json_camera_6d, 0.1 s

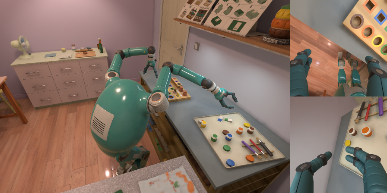R 613 49 1050, 81 58 6, -58 81 4, 33, tips 0 -25 146, 12 25 146, -12 24 146. L 54 -216 1462, -1 83 56, 75 38 -54, 126, tips 0 75 145, 12 -74 147, -12 -74 147. Base. Camera 796, 1 -83 -56
{"right": {"position": [0.613, 0.049, 1.050], "rotation": [0.030, 0.067, -0.997, -0.583, 0.811, 0.037], "gripper": 0.033, "thumb": [0.000, -0.025, 0.146], "index": [0.012, 0.025, 0.146], "middle": [-0.012, 0.024, 0.146]}, "left": {"position": [0.054, -0.216, 1.462], "rotation": [0.657, -0.420, 0.626, 0.754, 0.377, -0.538], "gripper": 0.126, "thumb": [0.000, 0.075, 0.145], "index": [0.012, -0.074, 0.147], "middle": [-0.012, -0.074, 0.147]}, "base": [0.000, 0.000, 0.000]}

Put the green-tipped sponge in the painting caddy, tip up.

{"right": {"position": [0.614, 0.052, 1.053], "rotation": [-0.003, 0.221, -0.975, -0.612, 0.771, 0.177], "gripper": 0.033, "thumb": [0.000, -0.026, 0.145], "index": [0.012, 0.024, 0.147], "middle": [-0.012, 0.025, 0.146]}, "left": {"position": [0.054, -0.216, 1.462], "rotation": [0.656, -0.420, 0.627, 0.754, 0.377, -0.537], "gripper": 0.126, "thumb": [0.000, 0.075, 0.145], "index": [0.012, -0.074, 0.147], "middle": [-0.012, -0.074, 0.147]}, "base": [0.000, 0.000, 0.000]}
